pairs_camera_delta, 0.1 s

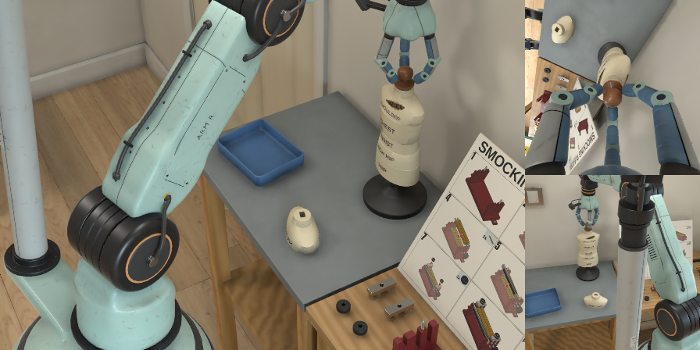R 255 -184 1541, 4 75 67, 90 -32 30, 34, tips 0 -25 147, 21 12 146, -22 12 147. Base. Camera 1206, -4 -75 -67

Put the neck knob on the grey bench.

position x=-1 y=-1 z=+1 rotation rx=+1.1 ry=+19.8 rz=+17.6 grip=-13 thumb thumb_x=+0 thumb_y=+6 thumb_z=-1 index index_x=-8 index_y=-5 index_z=+0 middle middle_x=+5 middle_y=-3 middle_z=-1
